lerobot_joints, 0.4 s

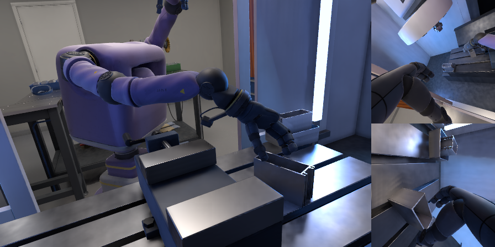R joints 83 31 -56 35 69 -46 -76, 773 -426 96, 51 -50 -71, 58 80 -15, 70, tips 17 -3 106, 26 83 107, 7 83 107. L joints 142 -5 -73 72 -88 108 -102, 406 -79 460, 0 0 -100, -100 0 0, 83, tips 17 11 104, 26 -92 107, 7 -92 107. Torso joints 301. Camera 786 -907 336, -39 86 -33, 92 38 -11
{"right_j1.pos": 83.1, "right_j2.pos": 31.0, "right_j3.pos": -56.0, "right_j4.pos": 35.4, "right_j5.pos": 68.8, "right_j6.pos": -45.5, "right_j7.pos": -76.2, "right_grip.pos": 85, "right_thumb_x.pos": 16.8, "right_thumb_y.pos": -2.5, "right_thumb_z.pos": 105.7, "right_index_x.pos": 26.3, "right_index_y.pos": 83.1, "right_index_z.pos": 106.9, "right_middle_x.pos": 7.2, "right_middle_y.pos": 83.1, "right_middle_z.pos": 106.9, "left_j1.pos": 141.6, "left_j2.pos": -4.7, "left_j3.pos": -73.2, "left_j4.pos": 72.2, "left_j5.pos": -88.4, "left_j6.pos": 107.5, "left_j7.pos": -101.9, "left_grip.pos": 100, "left_thumb_x.pos": 16.7, "left_thumb_y.pos": 10.8, "left_thumb_z.pos": 104.2, "left_index_x.pos": 26.3, "left_index_y.pos": -91.8, "left_index_z.pos": 106.6, "left_middle_x.pos": 7.2, "left_middle_y.pos": -91.8, "left_middle_z.pos": 106.6, "t1.pos": 301.3}

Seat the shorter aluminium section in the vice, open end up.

{"right_j1.pos": 79.6, "right_j2.pos": 29.8, "right_j3.pos": -54.9, "right_j4.pos": 33.4, "right_j5.pos": 69.3, "right_j6.pos": -41.1, "right_j7.pos": -78.5, "right_grip.pos": 70, "right_thumb_x.pos": 16.8, "right_thumb_y.pos": 3.7, "right_thumb_z.pos": 105.7, "right_index_x.pos": 26.3, "right_index_y.pos": 77.7, "right_index_z.pos": 106.9, "right_middle_x.pos": 7.2, "right_middle_y.pos": 77.7, "right_middle_z.pos": 106.9, "left_j1.pos": 141.5, "left_j2.pos": -4.7, "left_j3.pos": -73.2, "left_j4.pos": 72.2, "left_j5.pos": -88.4, "left_j6.pos": 107.5, "left_j7.pos": -101.9, "left_grip.pos": 100, "left_thumb_x.pos": 16.7, "left_thumb_y.pos": 10.8, "left_thumb_z.pos": 104.2, "left_index_x.pos": 26.3, "left_index_y.pos": -91.8, "left_index_z.pos": 106.6, "left_middle_x.pos": 7.2, "left_middle_y.pos": -91.8, "left_middle_z.pos": 106.6, "t1.pos": 301.3}
